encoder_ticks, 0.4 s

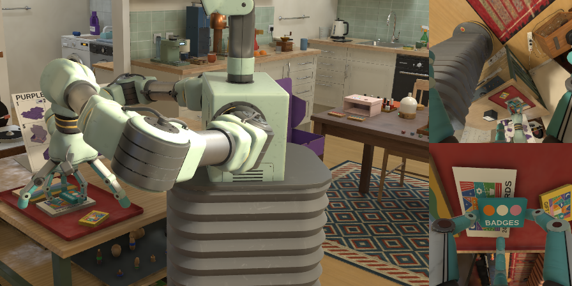R joints 82 48 -95 98 -126 95 101, 505 -274 940, 0 0 -100, -19 98 0, 72, tips 0 -46 147, 44 27 146, -30 17 146. L joints 113 62 -92 124 -99 107 60, 378 243 1169, 0 -21 -98, 86 49 -10, 142, tips 0 109 127, 95 -55 129, -95 -55 129. Torso joints 445. Base. Camera 216 1235 1587, -10 -95 -30, -99 10 3
2984,2592,963,3163,616,3134,3202,72,0,-46,147,44,27,146,-30,17,146,3334,2749,1004,3455,917,3265,2729,142,0,109,127,95,-55,129,-95,-55,129,445,0,0,2048

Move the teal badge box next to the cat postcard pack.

2964,2643,965,3142,622,3109,3167,40,0,-31,144,28,10,144,-22,13,144,3334,2749,1004,3454,917,3265,2728,142,0,109,127,95,-55,129,-95,-55,128,445,0,0,2048
